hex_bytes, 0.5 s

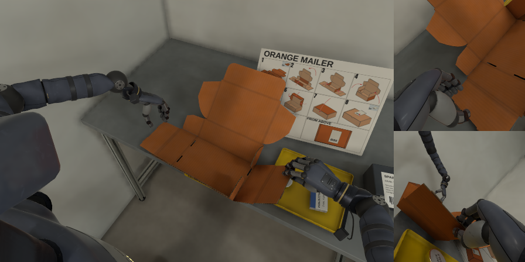R 228 720 399, -53 62 58, -56 -77 31, 0, tips 17 44 122, 23 56 125, 3 55 124, -12 55 122, -28 54 110. L -203 744 660, 2 97 -24, -84 -11 -52, 41, tips 15 -18 124, 21 -74 126, 4 -75 125, -13 -75 122, -28 -78 109. Base. Camera 1675, -6 78 63, 100 7 0

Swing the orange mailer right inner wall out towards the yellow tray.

8008008008067F280BFFF8008008008008008008008008008008008008008008006F55EC9468406765399798027F380080080D800800800800800800800800800800800800800
